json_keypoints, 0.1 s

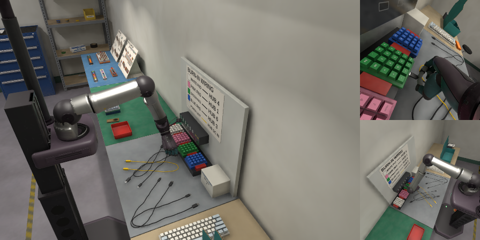R 555 28 838, 12 -2 -99, -4 -100 2, 0, tips 16 37 107, 19 51 109, 7 46 62, -10 43 56, -22 42 51. Base. Camera 150 -1077 1838, 31 78 -54, 92 -38 -2
{"arm": {"points": [540.7, 30.3, 957.2, 555.5, 37.6, 837.9, 554.8, 17.6, 838.3], "thumb": [16.3, 36.7, 107.0], "index": [19.2, 51.0, 109.0], "middle": [6.8, 45.6, 62.1], "ring": [-10.5, 42.9, 55.5], "little": [-21.8, 41.7, 50.8]}, "base": [0.0, 0.0, 0.000]}

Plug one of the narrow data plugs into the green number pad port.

{"arm": {"points": [547.3, 29.5, 957.4, 562.4, 36.8, 838.1, 561.6, 16.8, 838.5], "thumb": [20.3, 57.1, 93.9], "index": [23.4, 32.4, 93.5], "middle": [6.8, 45.6, 62.0], "ring": [-10.7, 43.1, 55.2], "little": [-21.3, 41.6, 51.1]}, "base": [0.2, 0.0, 0.000]}
